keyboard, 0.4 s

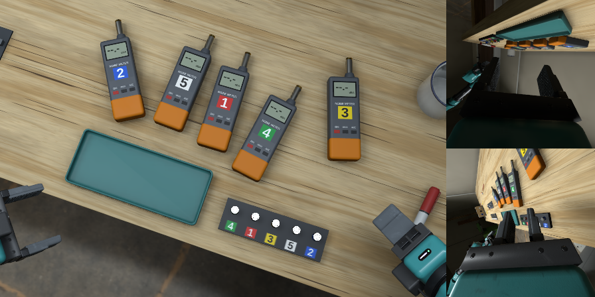R 241 761 53, -43 59 69, 57 77 -30, 25. L -273 802 65, 76 55 34, -37 -7 93, 71. Camera 920, 0 98 21, 100 0 0

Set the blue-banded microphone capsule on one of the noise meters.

R> a28 f31 s6 i7 q33 l26 L> a1 f23 w1 i2 e15 j13
